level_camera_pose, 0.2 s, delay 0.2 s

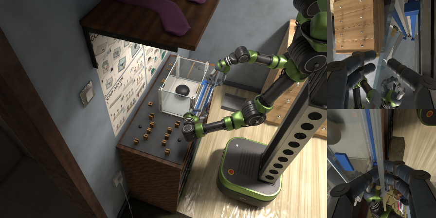R 320 1084 1129, -31 90 -31, 92 21 -33, 0, tips 0 -9 145, 12 8 146, -12 8 146. L 229 1180 970, 64 36 68, -70 -11 71, 17, tips 0 18 145, 12 -16 147, -12 -17 147. Base. Camera 2105, 0 76 65, 100 0 0
R580771532469590469592521467000t500500500i500500500m500500500 L557795493564536568430489571017t500500500i500500500m500500500 B500500500

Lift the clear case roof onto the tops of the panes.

R580771532469590469592521467001t500521489i500479489m500481491 L557795493564536568430489571002t500492500i500508500m500509500
